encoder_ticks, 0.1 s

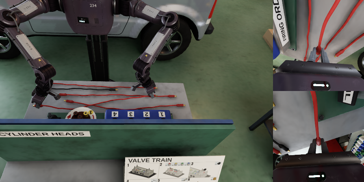R joints 98 25 -130 82 -71 -5 68, 538 -280 62, 8 -40 -91, 97 -16 16, 15. L joints 98 54 -128 98 -74 -17 62, 450 402 61, 3 39 -92, -95 -26 -14, 15. Torso joints 778. Base. Camera 1160 192 1001, -62 9 -78, 4 100 8
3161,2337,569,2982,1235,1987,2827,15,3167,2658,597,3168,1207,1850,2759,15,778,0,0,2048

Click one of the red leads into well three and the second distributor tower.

3209,2433,622,3091,1265,1969,2933,0,3216,2772,643,3240,1238,1865,2795,0,779,0,0,2048
